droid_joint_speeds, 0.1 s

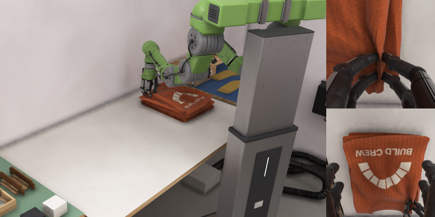R joints -23 -19 80 59 108 162 16, 454 -41 994, 5 2 -100, -41 91 0, 126, tips 18 -74 146, 18 74 147, -18 74 146, -18 -74 147. L joints -3 25 23 55 134 129 72, 609 166 875, 0 0 -100, -41 91 0, 0, tips 19 7 147, 18 -10 147, -18 -10 148, -18 7 148. Torso joints 746. Base. Camera -1181 1076 1776, 78 -44 -44, -46 -88 6

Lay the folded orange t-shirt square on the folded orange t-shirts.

[0.00, 0.00, 0.00, 0.00, 0.00, 0.00, 0.00, 0.00, 0.000, 0.000, 0.000, 0.000, 0.000, 0.000, 0.000, 0.000, 0.000, 0.000, 0.000, 0.000, 0.00, -0.01, -0.01, 0.00, 0.02, -0.03, 0.02, 1.00, 0.000, 0.000, 0.000, 0.000, 0.000, 0.000, 0.000, 0.000, 0.000, 0.000, 0.000, 0.000, 0.000, 0.000, 0.000, 0.00]
